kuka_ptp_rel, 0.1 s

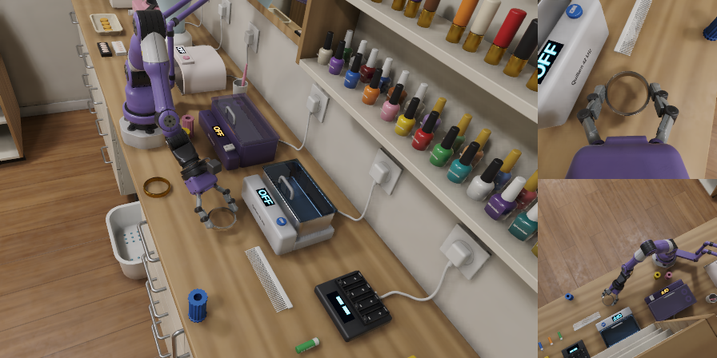R joints 45 33 122 -18 -21 159, 353 -245 44, 71 -29 -64, -39 -92 -1, 66. Camera 568 -830 742, -15 73 -67, 94 32 13

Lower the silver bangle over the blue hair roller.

PTP_REL {A1 1.86, A2 0.89, A3 -4.90, A4 -0.71, A5 3.89, A6 0.34}
GRIP(56.0)
